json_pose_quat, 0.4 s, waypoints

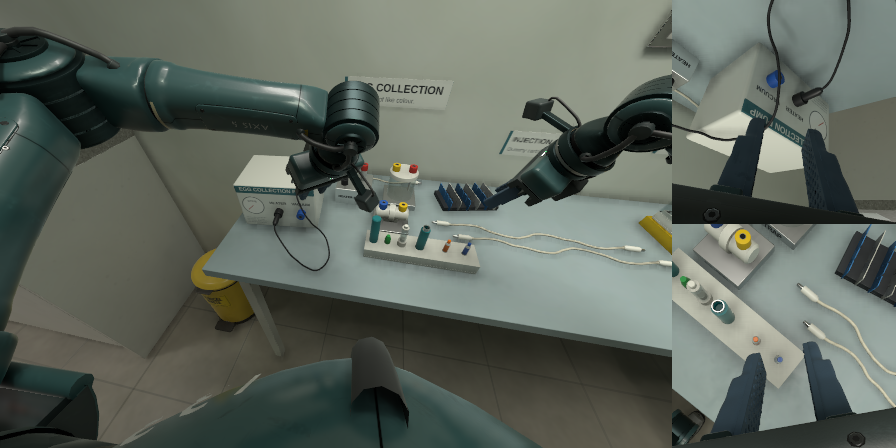R 506 -249 210, 45 21 -87, 71 -67 21, 31. L 482 104 210, 44 37 -82, -63 78 1, 31. Base. Camera 111 10 482, 72 9 -69, 12 -99 0
{"right": {"position": [0.506, -0.249, 0.210], "rotation": [0.001, -0.877, -0.407, -0.255], "gripper": 0.031}, "left": {"position": [0.482, 0.104, 0.210], "rotation": [0.284, -0.317, 0.899, 0.105], "gripper": 0.031}, "base": [0.000, 0.000, 0.000]}

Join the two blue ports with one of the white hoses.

{"right": {"position": [0.455, -0.328, 0.215], "rotation": [-0.040, -0.864, -0.472, -0.170]}, "left": {"position": [0.482, 0.104, 0.209], "rotation": [0.284, -0.316, 0.899, 0.105]}}
